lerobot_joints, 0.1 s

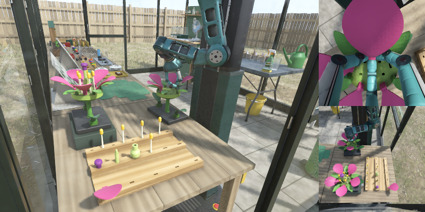R joints 60 -26 127 -49 -110 -104, 46 -125 177, -19 15 -97, 89 44 -11, 6, tips 0 -14 151, 13 7 151, -4 2 146. Torso joints 826. Base. Camera 697 649 509, -53 -74 -41, -83 56 4
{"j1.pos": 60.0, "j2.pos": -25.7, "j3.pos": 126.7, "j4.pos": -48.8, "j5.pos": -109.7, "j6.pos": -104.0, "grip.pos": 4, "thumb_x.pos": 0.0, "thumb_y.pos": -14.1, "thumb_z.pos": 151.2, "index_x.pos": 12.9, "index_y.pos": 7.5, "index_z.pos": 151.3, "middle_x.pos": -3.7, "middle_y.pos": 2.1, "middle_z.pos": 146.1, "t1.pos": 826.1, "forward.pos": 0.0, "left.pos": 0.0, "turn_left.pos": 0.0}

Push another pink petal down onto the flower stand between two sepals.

{"j1.pos": 60.0, "j2.pos": -25.7, "j3.pos": 125.7, "j4.pos": -48.5, "j5.pos": -109.1, "j6.pos": -103.2, "grip.pos": 0, "thumb_x.pos": 0.0, "thumb_y.pos": -5.9, "thumb_z.pos": 147.1, "index_x.pos": 5.3, "index_y.pos": -1.9, "index_z.pos": 146.0, "middle_x.pos": -3.0, "middle_y.pos": -1.3, "middle_z.pos": 144.8, "t1.pos": 826.0, "forward.pos": -0.1, "left.pos": 0.0, "turn_left.pos": 0.0}
